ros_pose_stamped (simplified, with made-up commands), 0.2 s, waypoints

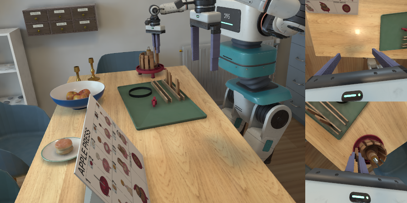R 293 -613 176, 0 1 -100, 50 -87 -1, 12. L 420 319 356, 0 0 -100, 0 -100 0, 128. Base. Camera 863 1198 640, -25 -88 -40, -95 30 -6
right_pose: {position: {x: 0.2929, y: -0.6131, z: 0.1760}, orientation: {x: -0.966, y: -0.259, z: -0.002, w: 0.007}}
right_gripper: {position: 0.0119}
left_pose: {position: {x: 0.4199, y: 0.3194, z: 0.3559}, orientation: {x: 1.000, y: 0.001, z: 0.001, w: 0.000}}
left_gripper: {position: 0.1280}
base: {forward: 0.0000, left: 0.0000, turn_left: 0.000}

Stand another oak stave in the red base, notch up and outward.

right_pose: {position: {x: 0.2999, y: -0.6243, z: 0.1515}, orientation: {x: -0.973, y: -0.231, z: -0.003, w: -0.001}}
right_gripper: {position: 0.0000}
left_pose: {position: {x: 0.4197, y: 0.3195, z: 0.3557}, orientation: {x: 1.000, y: 0.001, z: 0.000, w: 0.000}}
base: {forward: -0.0001, left: 0.0000, turn_left: 0.000}
